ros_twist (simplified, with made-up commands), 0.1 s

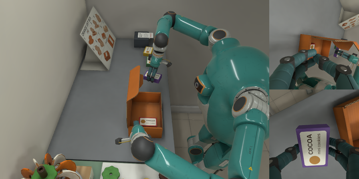R 384 -170 118, 12 -4 -99, 35 94 0, 52, tips 0 -35 145, 12 34 147, -12 34 147. L 461 266 183, 12 -76 -64, 10 -63 77, 0, tips 0 6 145, 12 -3 146, -12 -3 146. Base. Camera 442 827 920, 3 -74 -67, -100 -5 0

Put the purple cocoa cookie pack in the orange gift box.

right_twist: {linear: {x: -0.036, y: 0.245, z: 0.002}, angular: {x: -0.06, y: 0.00, z: 0.70}}
right_gripper: {position: 0.037}
right_thumb: {thumb_x: 0.000, thumb_y: 0.000, thumb_z: 0.000}
right_index: {index_x: 0.000, index_y: 0.000, index_z: 0.000}
right_middle: {middle_x: 0.000, middle_y: 0.000, middle_z: 0.000}
left_twist: {linear: {x: 0.000, y: 0.000, z: 0.000}, angular: {x: 0.00, y: 0.00, z: 0.00}}
left_gripper: {position: 0.000}
left_thumb: {thumb_x: 0.000, thumb_y: 0.000, thumb_z: 0.000}
left_index: {index_x: 0.000, index_y: 0.000, index_z: 0.000}
left_middle: {middle_x: 0.000, middle_y: 0.000, middle_z: 0.000}
cmd_vel: {linear: {x: 0.000, y: 0.000}, angular: {z: 0.00}}
